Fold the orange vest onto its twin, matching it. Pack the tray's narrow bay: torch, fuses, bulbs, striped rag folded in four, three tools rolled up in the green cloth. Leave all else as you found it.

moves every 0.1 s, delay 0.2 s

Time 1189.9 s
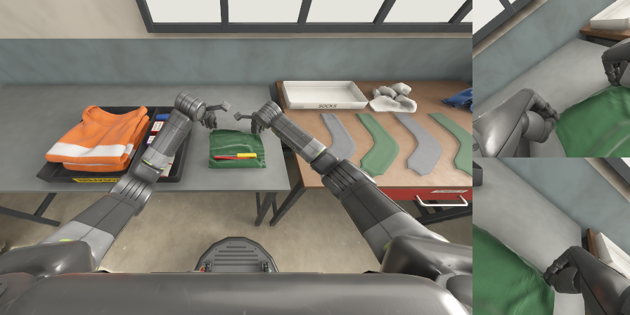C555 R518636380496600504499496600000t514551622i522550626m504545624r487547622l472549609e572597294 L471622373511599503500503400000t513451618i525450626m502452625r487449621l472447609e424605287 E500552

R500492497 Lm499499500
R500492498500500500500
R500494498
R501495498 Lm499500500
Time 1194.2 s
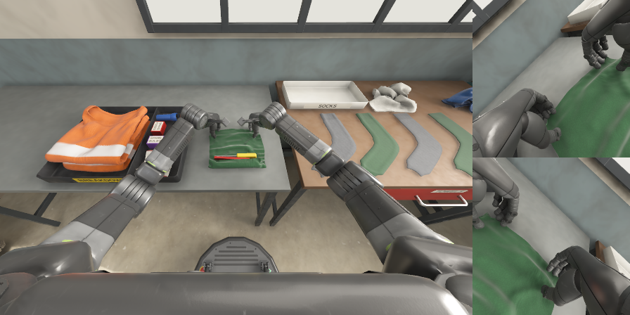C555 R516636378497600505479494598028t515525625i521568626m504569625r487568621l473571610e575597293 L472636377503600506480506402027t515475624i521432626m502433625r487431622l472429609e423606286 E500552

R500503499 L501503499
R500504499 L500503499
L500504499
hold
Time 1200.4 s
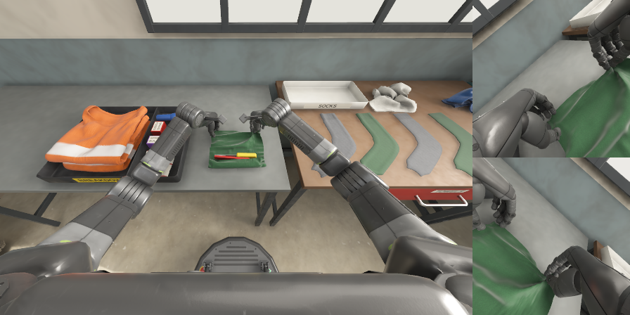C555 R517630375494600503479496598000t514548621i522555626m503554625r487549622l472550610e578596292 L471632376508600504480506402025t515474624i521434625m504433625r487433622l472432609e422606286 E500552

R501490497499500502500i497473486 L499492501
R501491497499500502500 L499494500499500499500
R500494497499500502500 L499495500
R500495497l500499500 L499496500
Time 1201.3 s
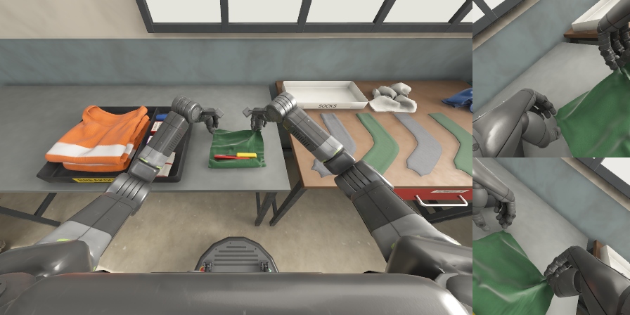C555 R517625373490599501479497598000t514548621i522554626m503554625r487548622l472550610e580595292 L470629376511599502480504402024t515473624i521434625m504433625r487433622l472432609e421605287 E500552

R501499499500500501500 L506499499
R501498500500500501500 L507500499
R501498500500500502500 L509500499501500501500
R500498499500499503500 L510501499
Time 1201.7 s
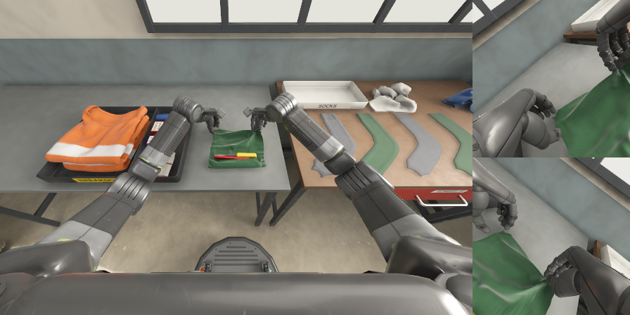C555 R517625373488599501479497598000t514548621i522554626m503554625r487548622l472550610e580596292 L472629377511599502480504402030t515476624i521431625m504430625r487430622l473428609e422605287 E500552

R500499499499499503500 L511501499501500501500
R500499499 L510502499501500501500
R500499499500500502500 L509504499501500502500
R500499499500500502500 L508506499501500502500
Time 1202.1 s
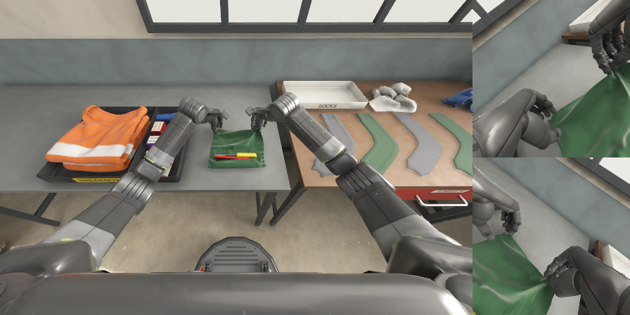C555 R517625373485599500478497598000t514548621i522554626m503554625r487548622l472550610e581596292 L476630377509599504480505402030t515476624i521431625m504430625r487430622l473428609e425605288 E500552

R500499499500500502500 L507508499500500502500
L505508499500500502500
R500499499500500501500 L503508500
L502507500501500501500
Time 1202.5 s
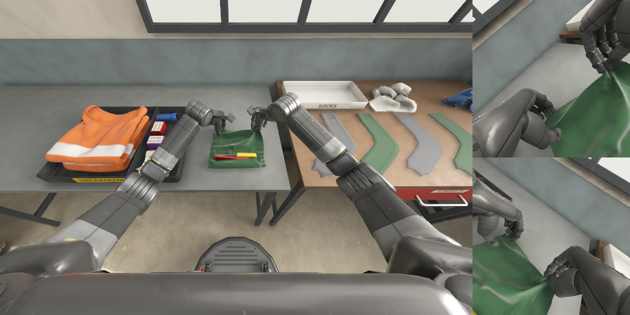C555 R517625373483598500478496598000t514548621i522554626m503554625r487548622l472550610e581596291 L479633377507600504480505402030t515476624i521431625m504430625r487430622l473428609e427606288 E500552

L501505499501500501500
L500503499
hold
hold
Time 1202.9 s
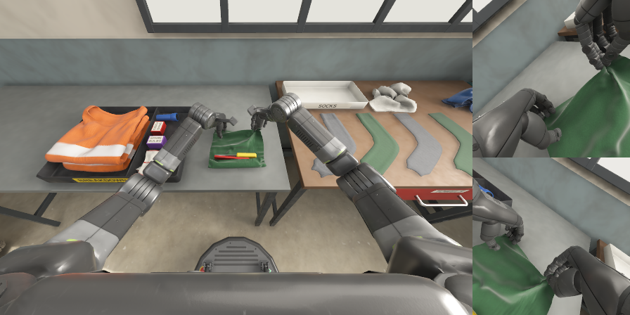C555 R517625373482598500478496598000t514548621i522554626m503554625r487548622l472550610e581596291 L479636377505600505480506402030t515476624i521431625m504430625r487430622l473428609e428606287 E500552

hold
L500499499
L500500499
L500502499
L500503499
L500503499
L500503499
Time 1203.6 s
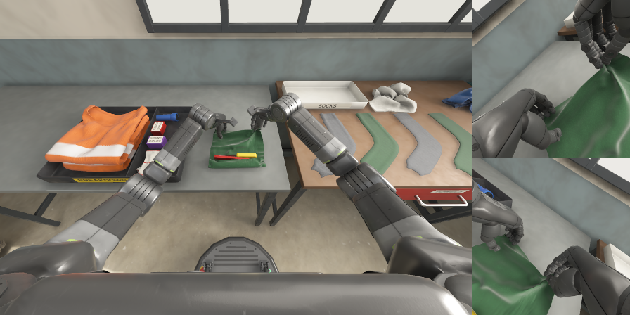C555 R517625373482598500478496598000t514548621i522554626m503554625r487548622l472550610e581596291 L479637377505600505480506402030t515476624i521431625m504430625r487430622l473428609e428607287 E500552

hold
R500499500
hold
hold
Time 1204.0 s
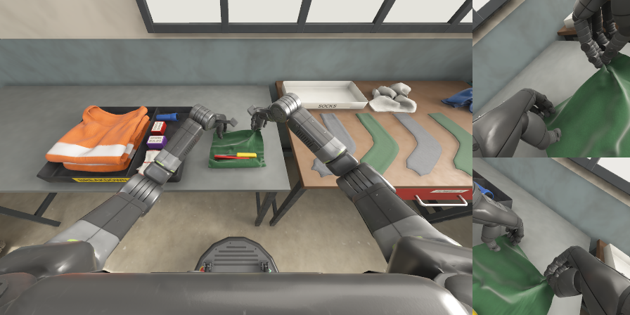C555 R517625374482598500478496598000t514548621i522554626m503554625r487548622l472550610e581596291 L480637377505600505480506402031t514476624i521431625m504430625r487430622l473428609e429607288 E500552

hold
Lt501496500i500504500m500504500r500504500l500504500
Lt502482496i499509498m500504499r500505500l500506500
Lt504466487i499517494m500508497r500505500
L500502498501500500500t505460480i499521492m500511496r500504500l500504500
L500500497t503479490i500512496m500508498r500504500l500503500
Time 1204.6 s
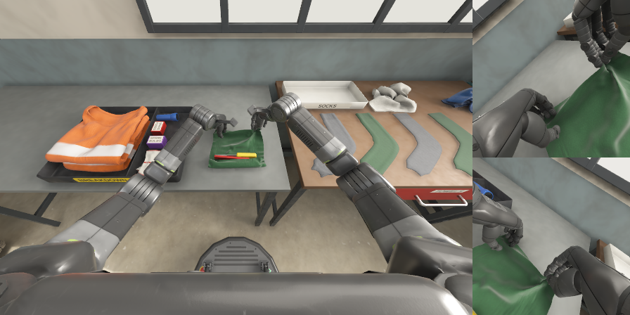C555 R517625374482598500478496598000t514548621i522554626m503554625r487548622l472550610e581596291 L479637377505600504480505402014t516465622i521438624m504434624r487434622l473432609e429606288 E500552

L499500496501500500500t502490496i500509498m500503500l500504500
L499501497501500500500t501497499i500508498m500500501r500504500l500504500
L499502497t500501501i500506499m500500501r500504500l500504500
L500502497501500501500t500504503i500504500m500499502l500503500
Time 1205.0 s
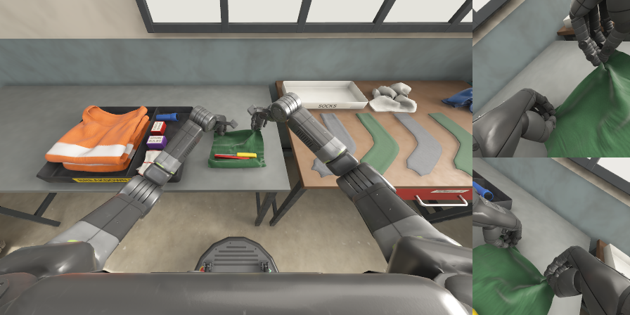C555 R517625373482598500478496598000t514548621i522554626m503554625r487548622l472550610e581596291 L480638376505600506480507402000t516452618i521440624m504441623r487439622l473437609e428607286 E500552

L500503497t499507503i500503500r500502500
Lt500506503i500502500m500499501r500502500l500502500
Lt500505502r500502500
Lt500505502i500499501
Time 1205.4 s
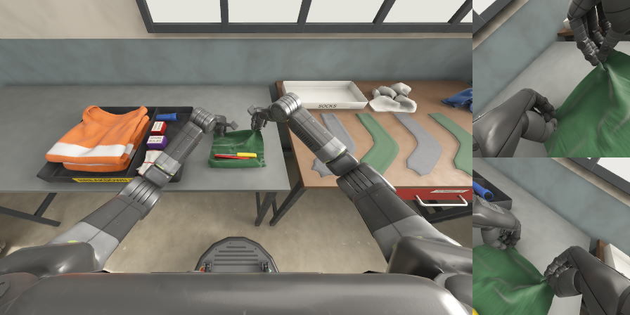C555 R517625374482598500478496598000t514548621i522554626m503554625r487548622l472550610e581596291 L480638376505600508480508402001t516457621i521442624m504441624r487443622l473441609e428608286 E500552

hold
Lt500506502l500501500
hold
Lr500501500
hold
Lt499506502
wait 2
Lt500496499i500503499m500502500
L499503498t502481492i499511496m500506498
Lt505468482i499519491m500510496
Lt506466478i499522489m500510495r500501500l500501500
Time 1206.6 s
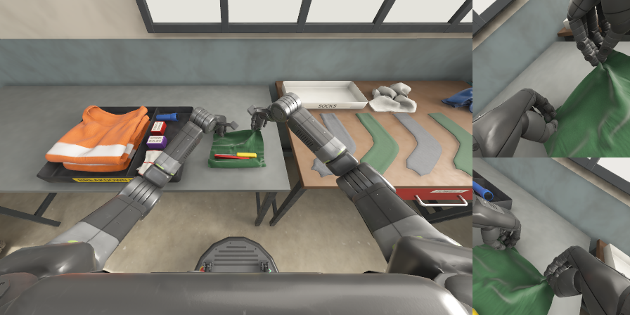C555 R517625374482598500478496598000t514548621i522554626m503554625r487548622l472550610e581596291 L480637376505600507480508402002t516459622i521443625m504441625r487445622l473443609e428608286 E500552

L499503499t506468479l500502500
Lm501509496r500502500
Lt507470480i498523489
Li499524489l500501500
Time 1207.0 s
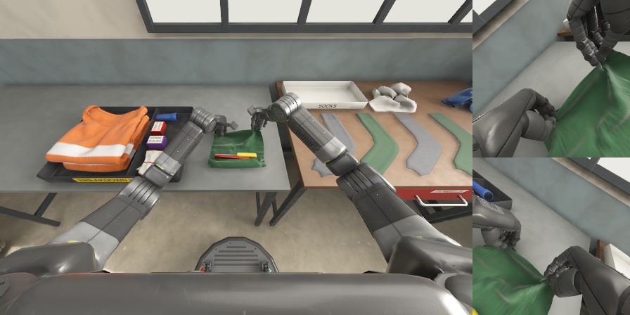C555 R517625374482598500478496598000t514548621i522554626m503554625r487548622l472550610e581596291 L480637376505600507480508402000t514452620i521443625m503445623r487446622l472444609e428608286 E500552

hold
Lt506469480m501510496
Lr500501500l500501500
L498503499
Li499525488m501511495
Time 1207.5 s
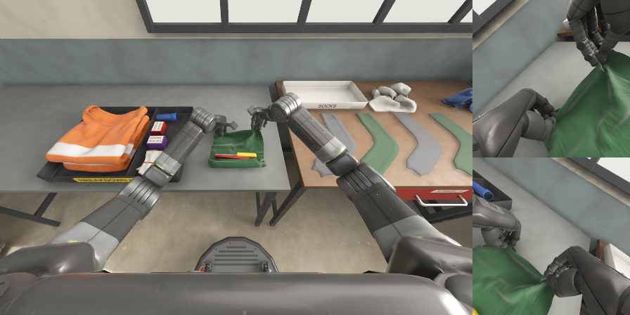C555 R517625374482598500478496598000t514548621i522554626m503554625r487548622l472550610e581596291 L480637376505600508479508402000t514452620i521443625m504445624r487449622l472447609e428608286 E500552

Lr500501500l500501500
hold
Lt507468479
Li499526488
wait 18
L499500499499500500500
L498500499499500499500
L498498499498500499500
L497495498498500498500
L497492498498499498500r500501500
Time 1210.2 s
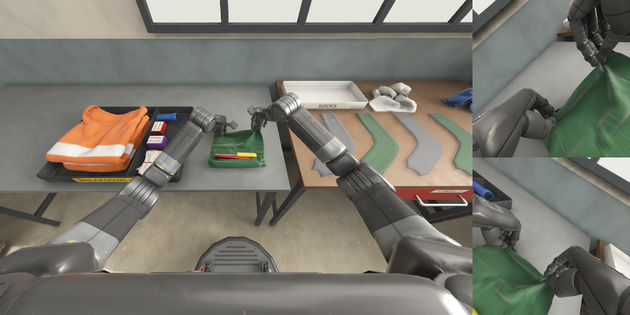C555 R517625374482598500478496598000t514548621i522554626m503554625r487548622l472550610e581596291 L480637376505600507479508402000t514452620i521443626m504445624r487449622l472447609e428608286 E500552

L498489497498500497500
L498488497498500497500
L498488497498500498500
L498489497498500498500
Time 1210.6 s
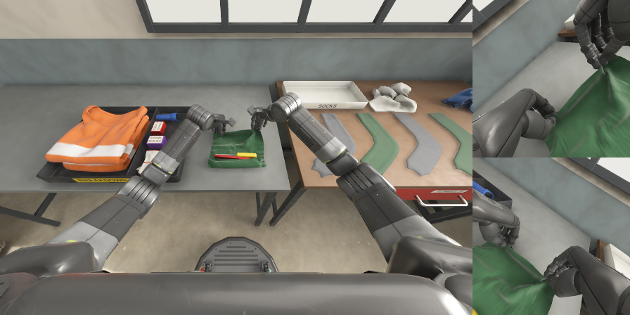C555 R517625373482598500478496598000t514548621i522554626m503554625r487548622l472550610e581596291 L479635375508600504480506402000t514452620i521443626m504445624r487450622l472447609e427607286 E500552

L498489497498500498500
L498489496499500498500
L499489496499500498500
L499491496499500498500
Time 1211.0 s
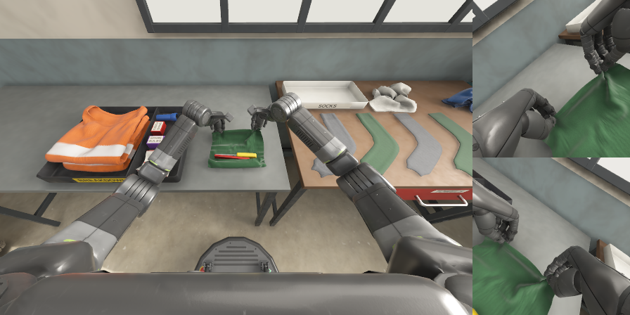C555 R517625373482598500478496598000t514548621i522554626m503554625r487548622l472550610e581596291 L478631374511599501480503402000t514452620i521443626m504445624r487450622l472447609e426606287 E500552

L499492497
L499493497500500499500
L499495497
L499497498
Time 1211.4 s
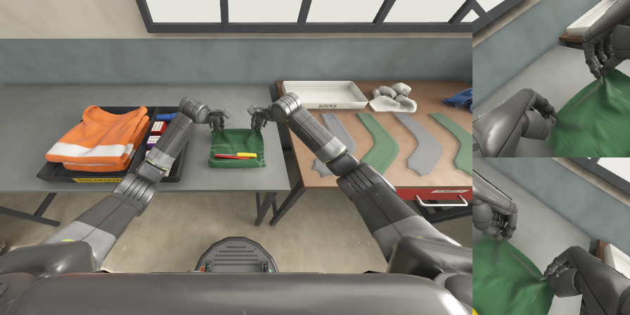C555 R517625373482598500478496598000t514548621i522554626m503554625r487548622l472550610e581596291 L478627373514599500480503402000t514452620i521443626m504445624r487450622l472447609e425606287 E500552

hold
hold
hold
R500496498 L500497498
R500494496 L500494497
